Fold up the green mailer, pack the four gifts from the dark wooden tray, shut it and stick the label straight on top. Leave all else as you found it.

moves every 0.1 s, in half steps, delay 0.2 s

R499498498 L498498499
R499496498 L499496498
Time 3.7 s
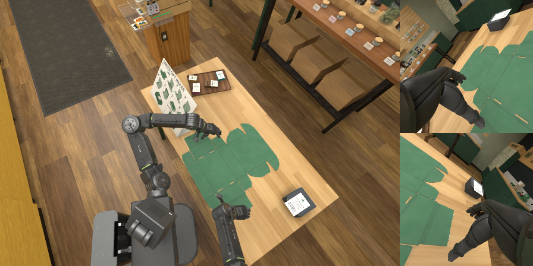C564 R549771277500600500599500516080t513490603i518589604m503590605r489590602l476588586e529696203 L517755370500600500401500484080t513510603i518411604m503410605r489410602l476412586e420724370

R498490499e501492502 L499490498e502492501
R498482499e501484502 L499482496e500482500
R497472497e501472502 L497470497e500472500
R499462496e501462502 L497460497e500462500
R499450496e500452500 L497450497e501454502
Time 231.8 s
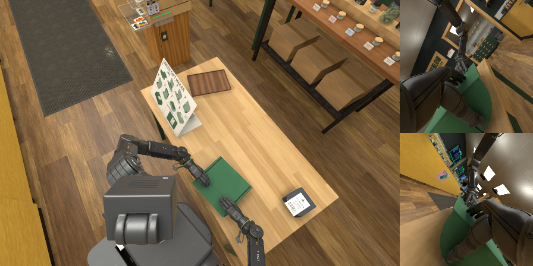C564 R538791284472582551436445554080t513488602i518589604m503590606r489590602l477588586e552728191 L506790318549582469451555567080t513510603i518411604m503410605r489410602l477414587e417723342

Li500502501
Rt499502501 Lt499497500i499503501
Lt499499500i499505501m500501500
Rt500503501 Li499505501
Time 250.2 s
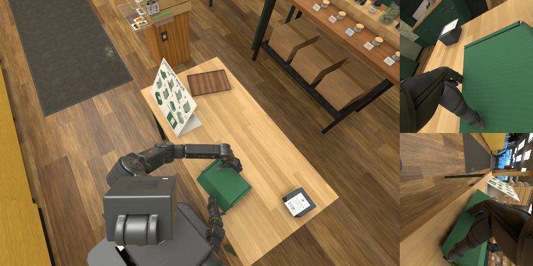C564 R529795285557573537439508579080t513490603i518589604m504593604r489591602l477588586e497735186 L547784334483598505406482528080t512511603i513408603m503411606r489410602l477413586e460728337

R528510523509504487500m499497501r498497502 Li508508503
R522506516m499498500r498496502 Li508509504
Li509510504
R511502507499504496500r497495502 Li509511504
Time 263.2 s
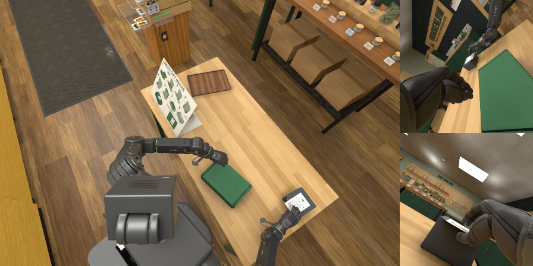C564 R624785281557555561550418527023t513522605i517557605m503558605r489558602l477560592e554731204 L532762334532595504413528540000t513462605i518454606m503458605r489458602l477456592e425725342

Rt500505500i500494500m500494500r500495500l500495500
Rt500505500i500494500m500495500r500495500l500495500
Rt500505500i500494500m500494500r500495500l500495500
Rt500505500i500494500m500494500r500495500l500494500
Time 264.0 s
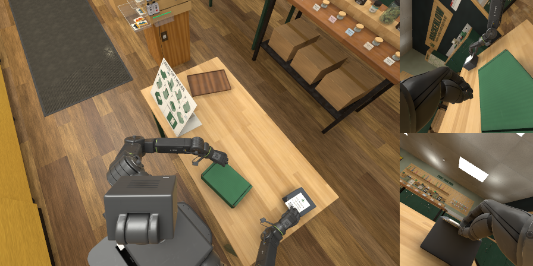C564 R624784281557555561550418527001t513531605i518545606m503547607r489546603l477547592e554731204 L532762334532595504413528540000t513462605i518454606m503458605r489458602l477456592e425725342

Rt502516493i499494497r501495498
Ri499495497r501495498
Rt502516494i499493497m501495498r501496498l500498499
R498502499
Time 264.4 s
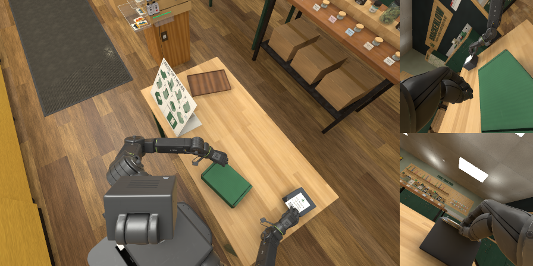C564 R624784281557555561550418527000t513533604i517542605m503545605r489545603l477542592e554731204 L532762334532595504413528540000t513462605i518454606m503458605r489458602l477456592e425725342

Rt502515495r501495498
hold
Ri500494497r500497498
R498498499
R500486500
R502474501
R502464501
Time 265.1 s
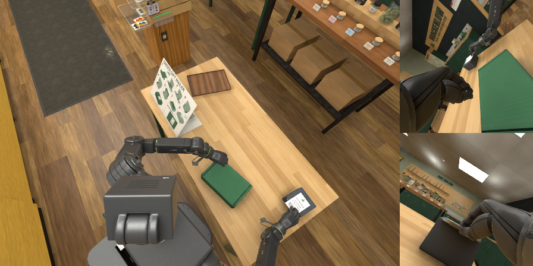C564 R624784281557555561549417527000t513533604i517542605m504544605r489545602l476541592e554731204 L532762334532595504413528540000t513462605i518454606m503458605r489458602l477456592e425725342

R504456501m500498499r501499500
R505452503
R508446506
R512440507
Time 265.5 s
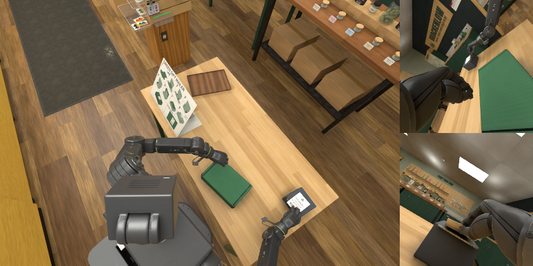C564 R625779281557555561550418527000t513534604i518541605m504544604r490542601l477540591e555730200 L532762334532595504413528540000t513462605i518454606m503458605r489458602l477456592e425725342

R513434509
R512432511
R500436515500498500500t503515494m500496499
R479448519500496500500
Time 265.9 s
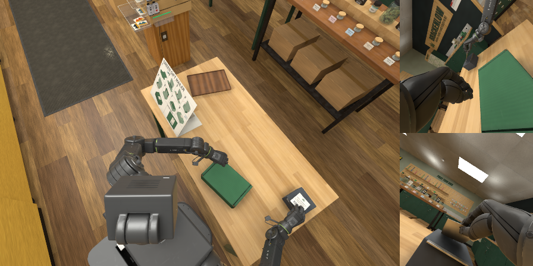C564 R627771283557555561550418527000t513534604i518541605m504544605r490542602l477540591e555728196 L532762334532595504412527540000t513462605i518454606m503458605r489458602l477456592e425725342

R451460523500494500500
R421474530500492500500
R396486536500490500500e454522487
R382492540502488499500e449526490
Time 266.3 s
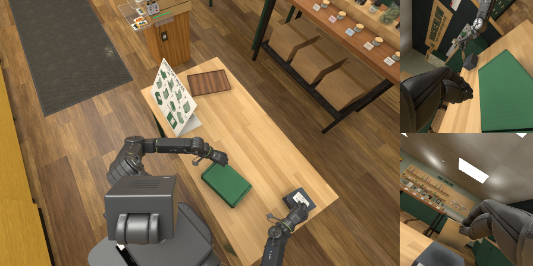C564 R625762285556556562550418528000t513534604i518541605m504544605r490542602l477540591e555727193 L533762334532595504413527540000t513462605i518454606m503458605r489458602l477456592e425725342

R375494542502486499500
R375496542502486499500
R373496543500488500500
R372496541500488500500
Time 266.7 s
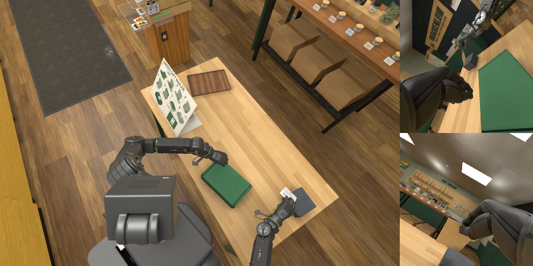C564 R608761291552556565548418531000t513534604i518541605m504544605r490542602l477540591e547731190 L532762334532595504413527540000t513462605i518454606m503458605r489458602l477456592e425725342

R372496541500488500500
R372496541502486499500
R373496543502486499500
R374498540500486500500
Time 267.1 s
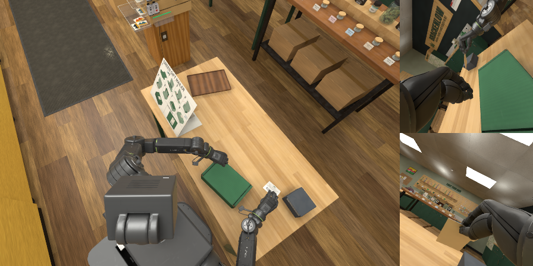C564 R588760298548556568546418534000t513534604i518541605m504544605r490542602l477540591e538735190 L532762334532595504413528540000t513462605i518454606m503458605r489458602l477456592e425725342

R374498540500486500500
R372498541500486500500
R373496543502488499500
R375496542500488500500t504515494i499495498m500496497
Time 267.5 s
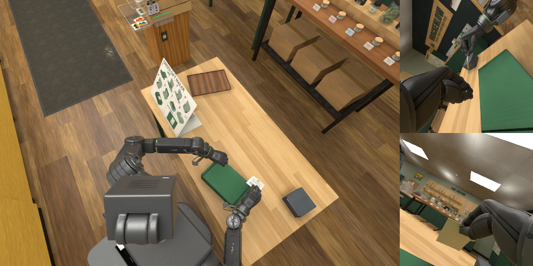C564 R568760305543556571544418538000t513534604i518541605m504544605r490542602l477540591e530738192 L532762334532595504413528540000t513462605i518454606m503458605r489458602l477456592e425725342

R388496536500488500500
R423498523
hold
hold
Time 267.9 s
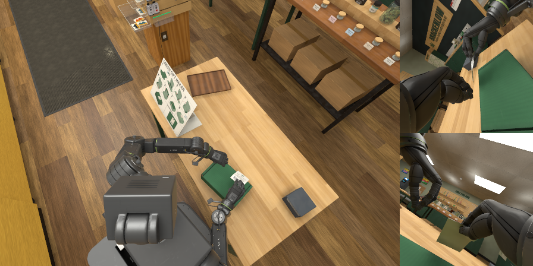C564 R548760311539556574541418540000t513534604i517542605m503543604r490542602l477540591e522740196 L532762334532595504413528540000t513462605i518454606m503458605r489458602l477456592e425725342

hold
R499498498
hold
hold
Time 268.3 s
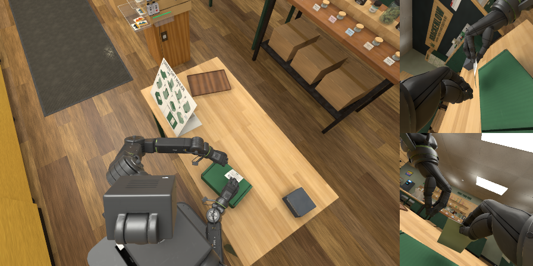C564 R543760313537556575540418541000t513534604i517542605m503543604r490542602l477540591e520741197 L532762334532595504413528540000t513462605i518454606m503458605r489458602l477456592e425725342

hold
hold
hold
hold
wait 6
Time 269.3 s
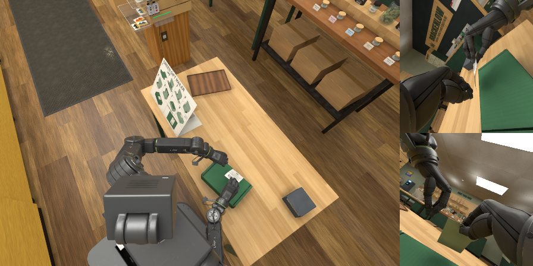C564 R543760313537556575540418541000t513534604i517542605m503543604r490542602l477540591e520741197 L532762334532595504413528540000t513462605i518454606m503458605r489458602l477456592e425725342

hold
hold
hold
hold
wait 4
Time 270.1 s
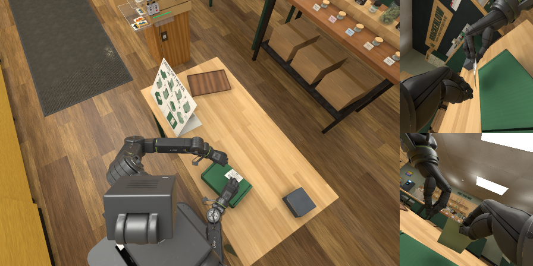C564 R543760313537556575540418541000t513534604i517542605m503543604r490542602l477540591e520741197 L532762334532595504413528540000t513462605i518454606m503458605r489458602l477456592e425725342

hold
hold
hold
hold
hold
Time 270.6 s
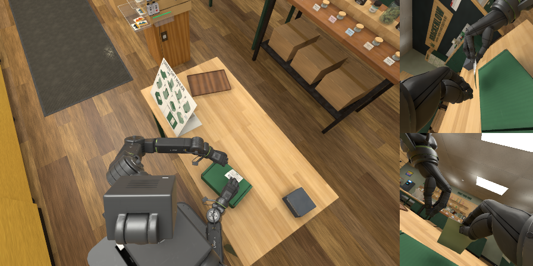C564 R543760313537556575540418541000t513534604i517542605m503543604r490542602l477540591e520741197 L532762334532595504413528540000t513462605i518454606m503458605r489458602l477456592e425725342

hold
hold
hold
hold
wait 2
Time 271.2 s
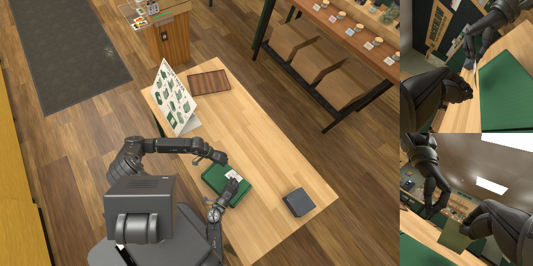C564 R543760313537556575540418541000t513534604i517542605m503543604r490542602l477540591e520741197 L532762334532595504413528540000t513462605i518454606m503458605r489458602l477456592e425725342

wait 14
Rt502514494m500497499
hold
hold
hold
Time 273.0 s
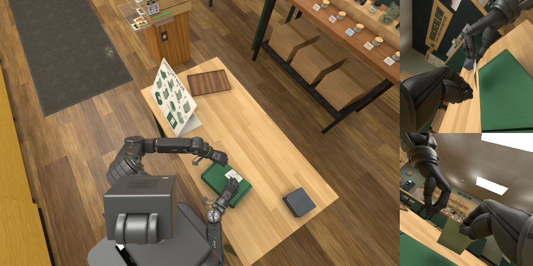C564 R543760313537556575540418541000t513535604i517543606m503544604r490542602l477540591e520741197 L532762334532595504413528540000t513462605i518454606m503458605r489458602l477456592e425725342

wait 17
R498516494503500503500 L501500498
R496532493506502505500 L506502498500498500500
R493542490506502505500 L520508496500496500500
R490540488 L534514494500492500500
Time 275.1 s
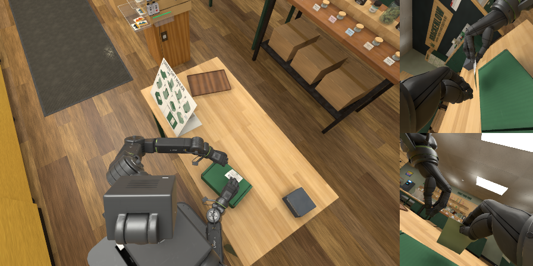C564 R543760313536555575540418541000t513535604i517543606m503544605r490542602l477540591e520741197 L532762334532595504413528540000t513462605i518454606m503458605r489458602l477456592e425725342

R490538486503500503500 L542520485500492500500
R487534485 L545526476e543524477
R487532485 L543530468500496500500e542522475
R487530485500500500500 L542534464e540522473
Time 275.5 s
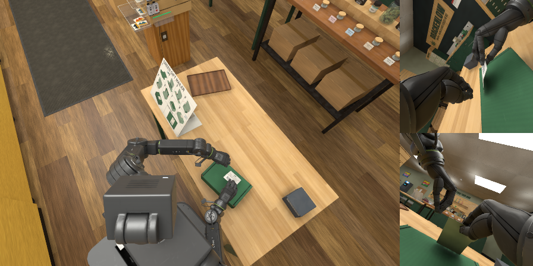C564 R542767312536554576543418539000t513535604i517543606m503544605r490542602l477540591e522741197 L537764334531595505411528537000t513462605i518454606m503458605r489458602l477456592e429728340

R487530485t502513495m500495498 L537536464e539522471
R487532485 L535538462
R486536488 L533540463
R488536487 L531540465
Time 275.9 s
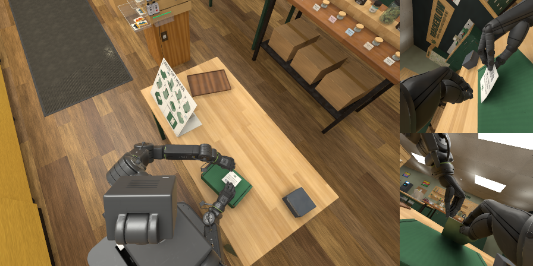C564 R540772309536554576543418538000t513535604i517543606m503544605r490542602l477540591e522741197 L543769329531595505411528535000t513462605i518454606m503458605r489458602l477456592e436732336

R491526490m501497498 L522530475
L512518484
R497506497
hold
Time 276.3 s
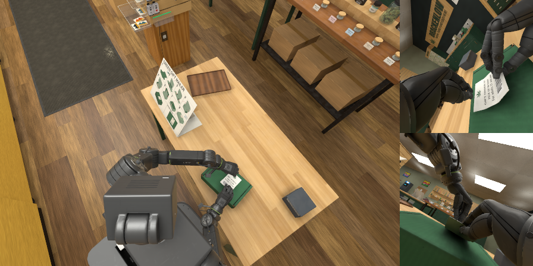C564 R538777308536554576543418538000t513534604i517543606m503543605r490542602l477540591e523741198 L549776324531595505411528535000t513462605i518454606m503458605r489458602l477456592e441735331

hold
hold
hold
hold
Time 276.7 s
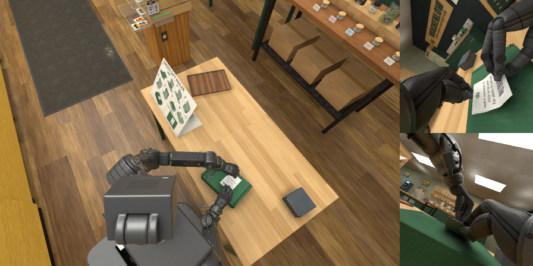C564 R538778307536554576543418538000t513535604i517543606m503543604r490542602l477540591e523741198 L549777323531595505411528535000t513462605i518454606m503458605r489458602l477456592e442735331

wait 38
L503506495
L508512491
L509520489
L509522489
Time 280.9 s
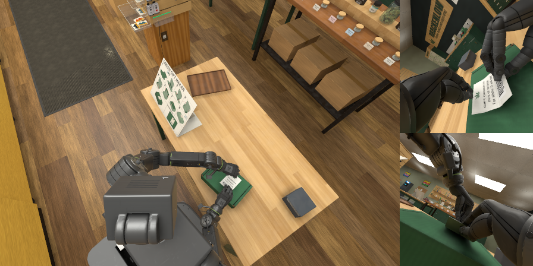C564 R538778307536554576543418538000t513535604i517543606m503543604r490542602l477540591e523741198 L549777323531595505411528535000t513462605i518454606m503458605r489458602l477456592e442735331

L504524493
L503524495
L499518496
L498512499
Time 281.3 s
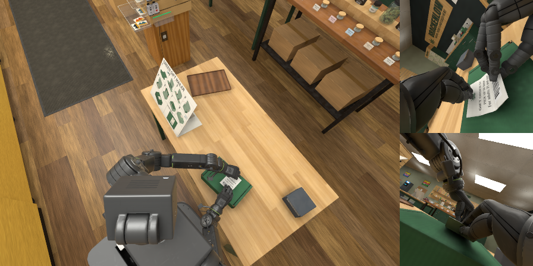C564 R538778307536554576543418538000t513535604i517543606m503543604r490542602l477540591e523741198 L551781322531595505411528535000t513462605i518454606m503458605r489458602l477456592e444736329

Lt501487494i499509496m501504498
Lt503477487i498515493m501507496
Lt505471482i498519491m501509495
Lt505471480i499520490m501510494
